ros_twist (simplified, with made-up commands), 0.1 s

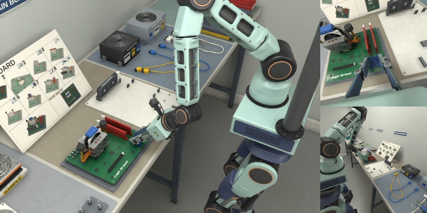R 401 279 50, 67 -1 -74, -2 -100 0, 34. Base. Camera -66 1013 1008, 34 -65 -68, -88 -47 2

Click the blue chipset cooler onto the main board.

twist: {linear: {x: 0.000, y: 0.000, z: -0.046}, angular: {x: 0.00, y: 0.00, z: 0.00}}
gripper: {position: 0.022}
cmd_vel: {linear: {x: 0.000, y: 0.000}, angular: {z: 0.00}}
